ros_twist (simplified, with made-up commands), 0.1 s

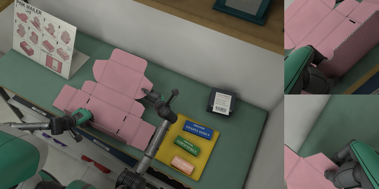R 687 -149 100, 22 97 -6, 68 -20 -70, 0, tips 17 39 124, 22 53 126, 5 51 124, -13 48 122, -27 49 109. L 448 35 19, 18 -5 -98, -94 27 -19, 0, tips 16 -37 123, 20 -49 124, 7 -47 124, -13 -47 121, -28 -49 109. Base. Camera 2 -426 1208, 50 21 -84, 40 -91 1

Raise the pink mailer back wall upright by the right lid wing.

right_twist: {linear: {x: -0.050, y: -0.002, z: 0.052}, angular: {x: -0.17, y: -0.53, z: 0.35}}
right_gripper: {position: 0.000}
right_thumb: {thumb_x: 0.000, thumb_y: 0.000, thumb_z: 0.000}
right_index: {index_x: 0.000, index_y: 0.000, index_z: 0.000}
right_middle: {middle_x: 0.000, middle_y: 0.000, middle_z: 0.000}
right_ring: {ring_x: 0.000, ring_y: 0.000, ring_z: 0.000}
right_little: {little_x: 0.000, little_y: 0.000, little_z: 0.000}
left_twist: {linear: {x: 0.000, y: 0.000, z: 0.000}, angular: {x: 0.00, y: 0.00, z: 0.00}}
left_gripper: {position: 0.000}
left_thumb: {thumb_x: 0.000, thumb_y: 0.000, thumb_z: 0.000}
left_index: {index_x: 0.000, index_y: 0.000, index_z: 0.000}
left_middle: {middle_x: 0.000, middle_y: 0.000, middle_z: 0.000}
left_ring: {ring_x: 0.000, ring_y: 0.000, ring_z: 0.000}
left_little: {little_x: 0.000, little_y: 0.000, little_z: 0.000}
cmd_vel: {linear: {x: 0.000, y: 0.000}, angular: {z: 0.00}}
